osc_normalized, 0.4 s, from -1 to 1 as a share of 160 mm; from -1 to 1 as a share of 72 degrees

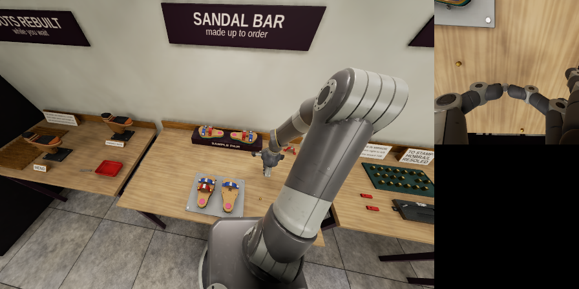R 468 -138 943, 1 -1 -100, 98 -19 1, 6, tips 0 -18 158, 30 105 171, 0 12 160, -30 105 171. Base. Camera 18 155 1702, 65 -1 -76, -1 -100 0

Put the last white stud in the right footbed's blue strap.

[-0.054, 0.584, 0.002, 0.000, 0.000, 0.000, 1.00, 0.000, 0.008, -0.007, 0.000, 0.000, 0.000, 0.000, -0.007, -0.002, 0.000, 0.000, 0.000, 0.000, 0.000, 0.000]
